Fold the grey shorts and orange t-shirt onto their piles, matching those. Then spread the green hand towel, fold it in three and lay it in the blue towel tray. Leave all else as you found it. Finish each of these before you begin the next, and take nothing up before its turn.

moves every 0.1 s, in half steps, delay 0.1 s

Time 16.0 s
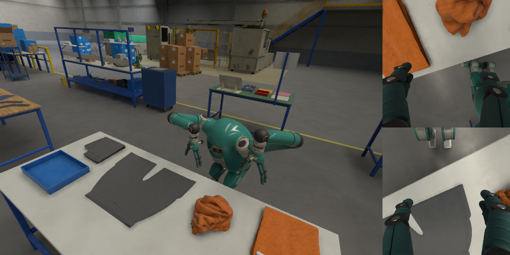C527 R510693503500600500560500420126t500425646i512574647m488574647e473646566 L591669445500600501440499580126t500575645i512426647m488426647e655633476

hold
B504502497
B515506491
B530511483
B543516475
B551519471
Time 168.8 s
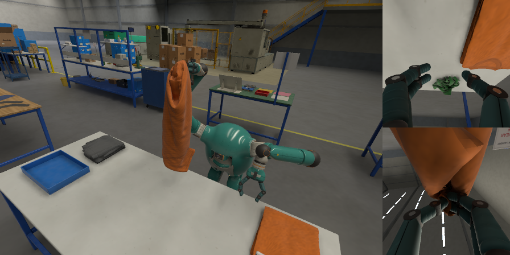C527 R489538466454483413589495454000t500495641i512509645m488508645e482612533 L582682417478591464586500449060t500539645i512462647m488462647e667645450

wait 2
R500494500 L500496500
R503484503e507488493 L500484500e500496497
R505470506e508478490 L501470501499500501500e499488496
R505456506e510464493 L501458501e499476496
R503448506499500501500e514456498 L501448501e497470497
R503444506e517456501 L501446501e494470497
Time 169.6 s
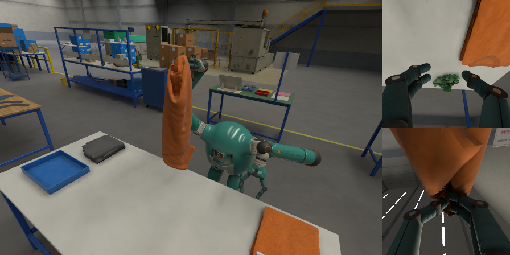C527 R490530468454482413589496454000t500495641i512509645m488508645e485605532 L582674417478590463586500449060t500539645i512462647m488462647e666640449

R503452503e513458502 L500452500499500501500e496470498
R503456503497502500500e507460505 L500456500e499466501
R503460503e504462504 L501460501e500464503
R503460503e504462504 L501460501e500464503
R501456504e504460507 L500458500e498462504
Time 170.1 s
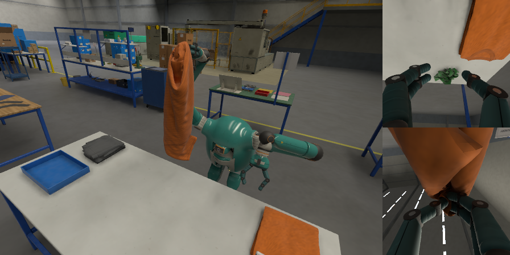C527 R491517469454481413588495454000t500495641i512509645m488508645e488593533 L582661418477590463586500449060t500539645i512462647m488462647e666631449

R501454504e507456510 L500456500e498460504
R501456501e505458512 L501456501e498462507
R501458501e505460512 L501458501e498462507
R497460497e506460513 L500462500e497464508
R495470491e504468513 L499472499e495470510
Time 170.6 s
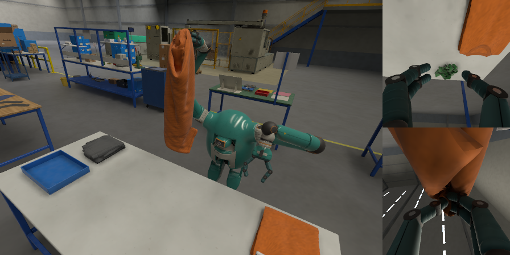C527 R491504470454481414589495454000t500495641i512509645m488508645e490581537 L582649418477590463586500449060t500539645i512462647m488462647e665621451

R491488484501500499500e499480511 L497488497501500499500e494480508
R487504477504500499500e499496501 L497504494503500497500e492502500
R488512481 L499512496e496514496
R493508490501500499500
hold
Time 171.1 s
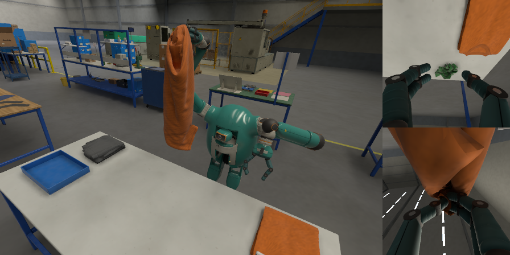C527 R488504465453483413588496454000t500495641i512509645m488508645e489580537 L582648417479591464586500449060t500539645i512462647m488462647e664620451

R507490510
hold
hold
hold
hold
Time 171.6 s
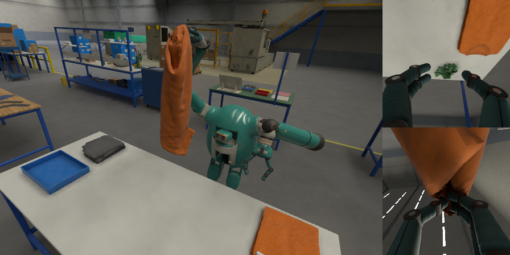C527 R489503466454483413588495454000t500495641i512509645m488508645e490580537 L582647417478591464586500449060t500539645i512462647m488462647e664620451

hold
hold
hold
hold
hold
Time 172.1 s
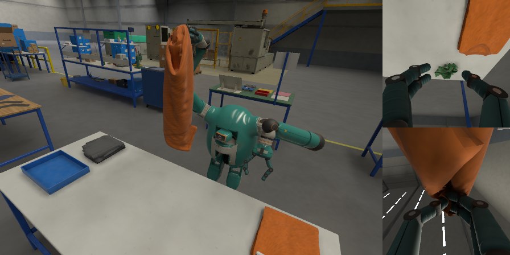C527 R489503466454483413589495454000t500495641i512509645m488508645e490580537 L582647417478591464586500449060t500539645i512462647m488462647e664620451

L494496508497502503500
L486492518493506507500
L479486525490510509500
L472484531487512512500
L464482538484516515500
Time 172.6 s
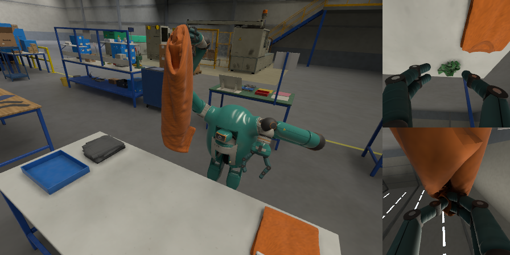C527 R489503466454483413589495454000t500495641i512509645m488508645e490580537 L578645421472587460583501444060t500539645i512462647m488462647e665620452

L461482544484518518500
R501498501 L460480545482516519500
L457480545481516518500
L455482546481518518500
L454482547482518519500
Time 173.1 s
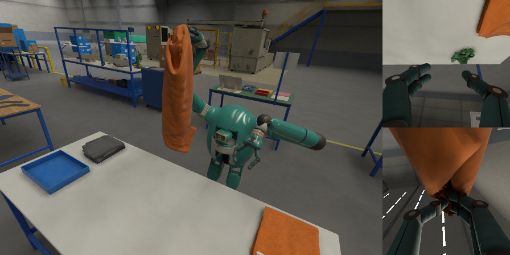C527 R489503466454483413589495454000t500495641i512509645m488508645e490579537 L567640433452573452573503432060t500539645i512462647m488462647e666620452

L451484547484518518500
L451484547482518516500
L450484549481516518500
L448484550482516519500t500499500i500501500m500501500
L445484550485516516500e458506484
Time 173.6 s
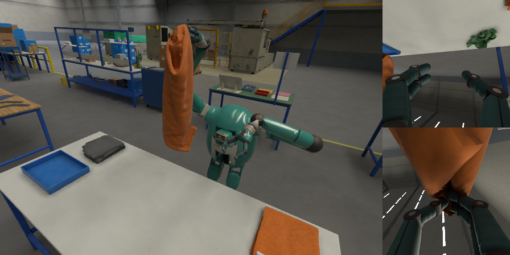C527 R489503466454483413588495454000t500495641i512509645m488508645e490579537 L553636446433555450561501420060t500539645i512462647m488462647e658623448

L445484550487514515500
L444486551489510515500t500495500i500504500m500504500
L442490553492510515500t500498500i500502500m500502500
L438486554492510515500t500494499i500505499m500505499
L438486554492508515500t500499500i500501500m500501500
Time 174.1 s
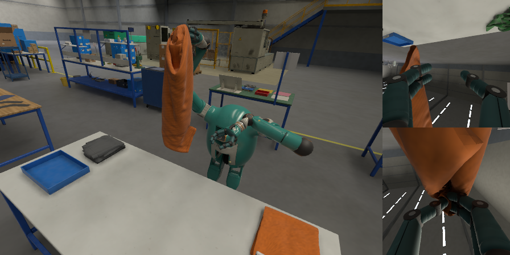C527 R489503466454483413588495454000t500495641i512509645m488508645e490579538 L537631460421540454551500414054t500536645i512465647m488465647e640625444

L437488555492508515500
L434488555492510515500t500500501i500501500m500501500
L437490552491510514500i500501500m500501500
L445492547492508512500
L457492536495506510500
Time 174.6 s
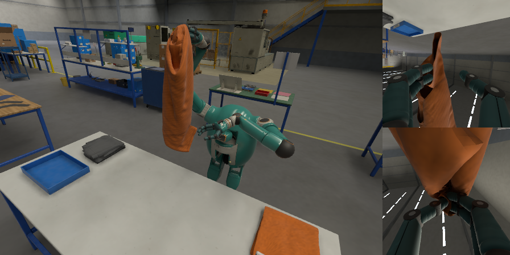C527 R489503466454483413588495454000t500495641i512509645m488508645e490579538 L520628474413525458543500410051t500534646i512467646m488467647e618628444

L469494525497504508500
L484498515
hold
hold
hold
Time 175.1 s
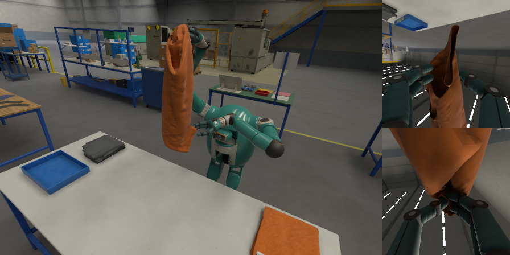C527 R489503466454483413589495454000t500495641i512509645m488508645e490579538 L514627479411520460541500409050t500534646i512467646m488467647e612629445

hold
L500500500
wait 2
R499500499
R497502494 L500502500
R495506488 L501504501
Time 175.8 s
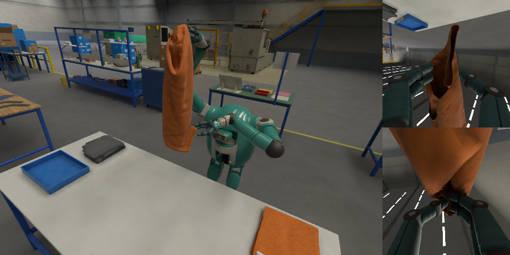C527 R489503466454483413589495454000t500495641i512509645m488508645e490580537 L514627479411520460541500409050t500534646i512467646m488467647e612629445

R492508483 L501506504
R491510478 L500508503
R490510477 L500510503
R491510478 L500510503
R492510480 L500508503
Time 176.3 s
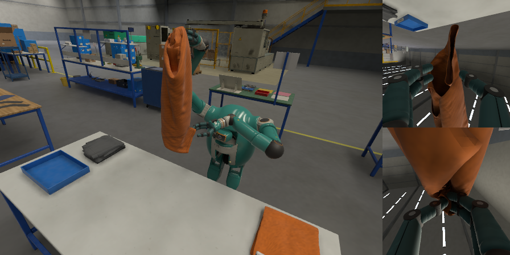C527 R487505461454483413588495454000t500495641i512509645m488508645e489582535 L514629480411520460541500409050t500534646i512467646m488467647e611630445

R492512480 L500508503
R492510480 L499506501
R492508480 L497506503
R494508481 L497506503
R495508483 L496506501500498500500
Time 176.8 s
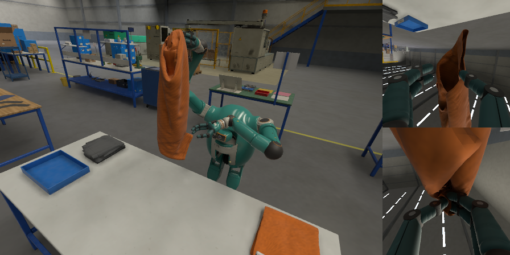C527 R485508455454483413588495454000t500495641i512509645m488508645e489584533 L514631480411520460541500409050t500534646i512467646m488467647e611632445

R496508484 L491506502497496503500
R498510483 L486506505497492506500
R498510483 L481508506498492504500e466500510
R499506484 L477506505498492504500
R499506484 L473506506497492506500
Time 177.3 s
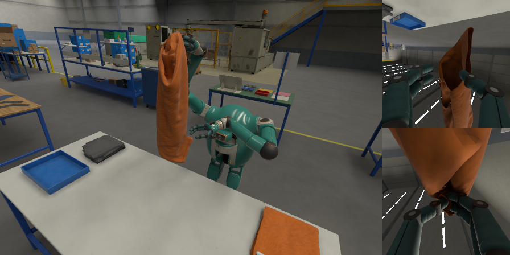C527 R484511451454483413588495454000t500495641i512509645m488508645e489586531 L510633481412517455546500411050t500534646i512467646m488467647e603633447

R501506486 L470506506496492504500
R499508487 L470504506497492506500
R499506487 L469504504497492506500
R501504489 L470504503497492506500
R502504490 L472504502498490504500
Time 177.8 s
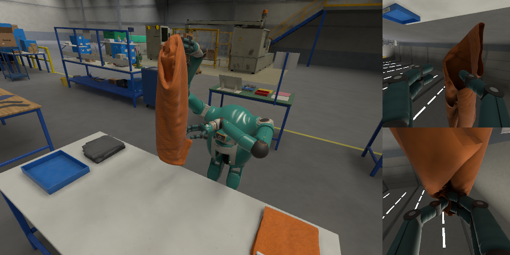C527 R484513447454483413589495454000t500495641i512509645m488508645e490586530 L502634482415511448553500415050t500534646i512467646m488467647e593634452

R500504492 L474502502497492503500
L477500499497492503500
R499502496 L478500496497492503500
R500502494 L476500495499492501500
R500504494 L476500495499492501500
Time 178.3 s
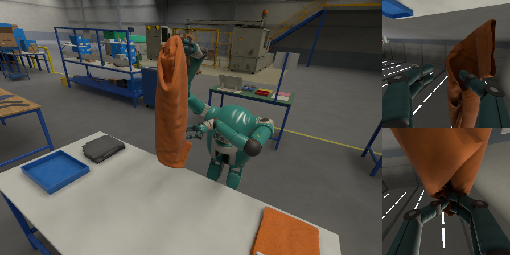C527 R484513445454483413588495454000t500495641i512509645m488508645e491587529 L495634481420507441559499420050t500534646i512467646m488467647e585635456

R500502497 L478498493498492504500
R500502497 L478500493498494504500
R499500496 L476498492499494501500
R499502496 L476498492499492501500
R500500497 L478496490497492503500
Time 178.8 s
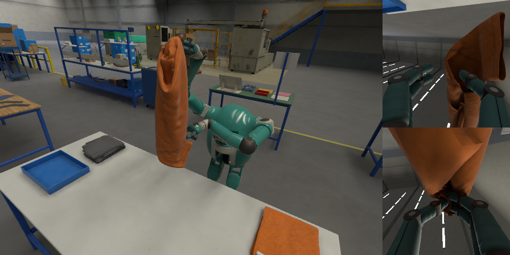C527 R483514444454483413588495454000t500495641i512509645m488508645e491587529 L489633479424505435565500424050t500534646i512467646m488467647e580635460

R500502497 L476498489497492503500
L477496486499492501500
L477496486499492501500
R499500499 L479496486499494501500
L481496488499494501500e488492511
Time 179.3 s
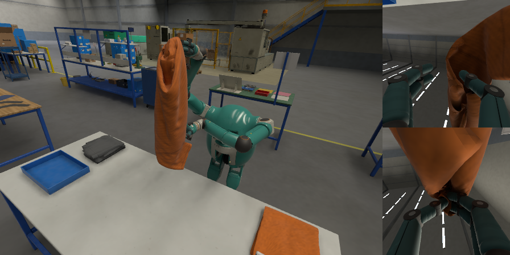C527 R484515443454483413588495454000t500495641i512509645m488508645e491588529 L482632475429502429571499429050t500534646i512467646m488467647e576635463

L485496489499494501500e490490509
L488496492499496501500
L493498495
hold
L500500500
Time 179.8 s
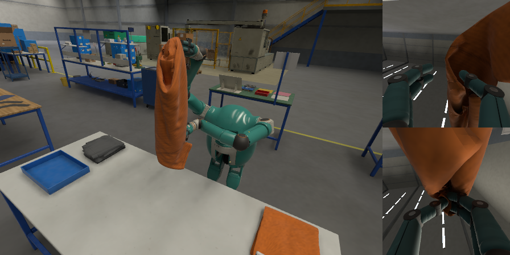C527 R483515443454483413589495454000t500495641i512509645m488508645e491588529 L479631473432500427573499432050t500534646i512467646m488467647e574633465

hold
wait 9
L495500494
L489502488
L484502482500498500500
L480502478
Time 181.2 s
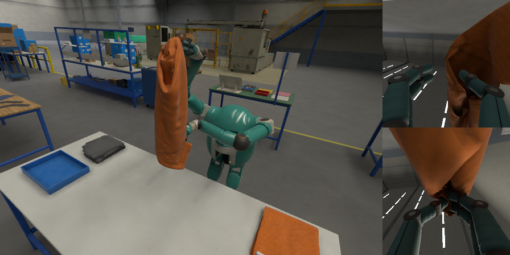C527 R483515443454483413589495454000t500495641i512509645m488508645e491588529 L477632471432500427573499432050t500534646i512467646m488467647e574634465

L477502475
L474504472500498500500
L473506470
L472504469
L473504470
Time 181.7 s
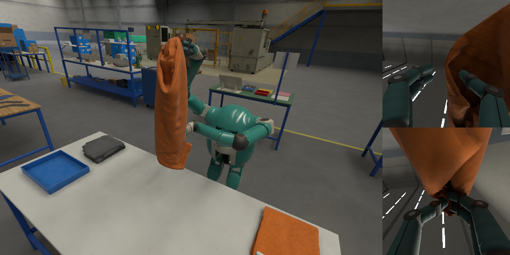C527 R483515443454483413588495454000t500495641i512509645m488508645e491588529 L470633463433500426574500433050t500534646i512467646m488467647e572635467

L473504470500498500500
L472504472
L472502472
L476502473
L478502476501498501500e491496511
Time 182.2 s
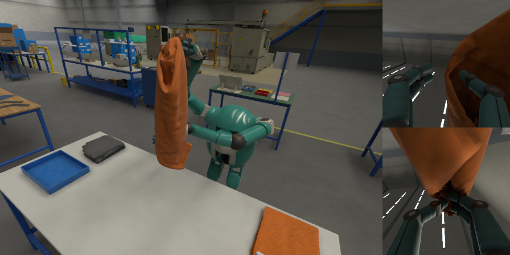C527 R483515443454483413588495454000t500495641i512509645m488508645e491588529 L462633455434500425575500434050t500534646i512467646m488467647e570635469

L482502481e491494511
L488502487
hold
hold
L500500500
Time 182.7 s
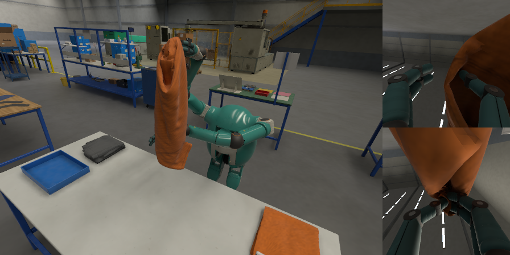C527 R483515443454483413589495454000t500495641i512509645m488508645e491588529 L460634452435500424576501435050t500534646i512467646m488467647e568635471

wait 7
Lt500498499i500501500m500501500
Lt500491498i500506499m500506499
L501500501t500498500i500501500m500501500
Lt500490498i500508499m500508499
Lt500501501i500499501m500500501
Lt500493498i500506499m500506499
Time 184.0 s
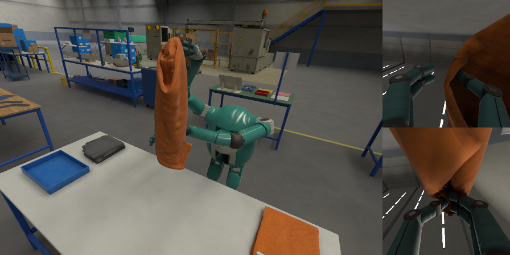C527 R483515443454483413589495454000t500495641i512509645m488508645e491588529 L460634452435500424576501435038t500527644i512471646m488472646e568635471

L501500501t500501501i500500501m500501500
Lt500497500i500503500m500504500
Lt500488497i500510498m500510498
Lt500500501i500501500m500501500
Lt500493499i500507499m500506499
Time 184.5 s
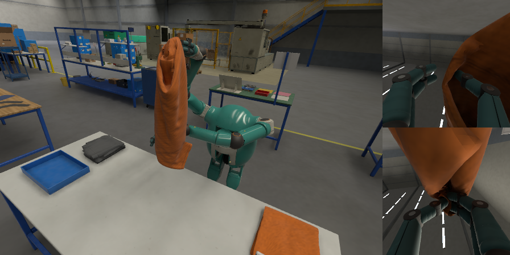C527 R483515443454483413589495454000t500495641i512509645m488508645e491588529 L460634452435500424576501435025t500520643i512477646m488478646e568635471

L503500500t500503502i500499501m500498501
Lt500493498i500505499m500505499
L501500501t500501501i500502501m500502501
Rt500521487 Lt500492498i500506499m500506499
Lt500503502i500499501m500499501
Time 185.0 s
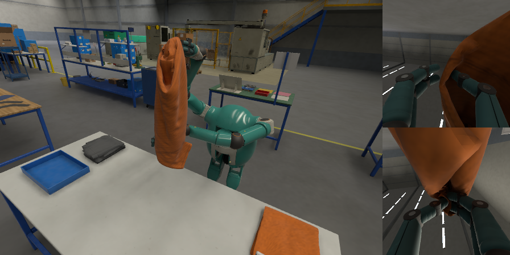C527 R483515443454483413589495454000t500495641i512509645m488508645e491588529 L460634453435500424576501435020t500518644i512481646m488481646e569635471

L501500501t500501500i500500501m500500501
Lt500494498i500506499m500506499
Lt500501500i500500501m500499500
Lt500493498i500506498m500506498
Lt500503502i500500501m500499501
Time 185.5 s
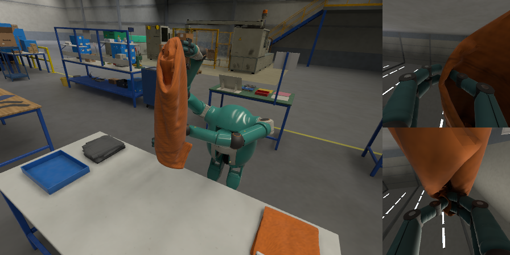C527 R483515443454483413589495454000t500495641i512509645m488508645e491588529 L460634453435500424576501435014t500515644i512484646m488484646e569635471

L501500501t500498500i500503499m500503500
Lt500488495i500511496m500510497
Lt500502501i500499500m500499500
Lt500493497i500506498m500506498
Lt500488494i500510496m500511496
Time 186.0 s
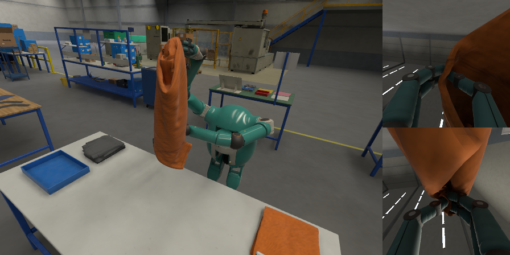C527 R483515443454483413589495454000t500495641i512509645m488508645e491588529 L461634453435500424576501435005t500510643i512489645m488489645e569635471

Lt500477487i500519492m500519492
Lt500481489
L501500501t500480488i500517492m500516492
hold
L503500500t500480488i500518492m500517492
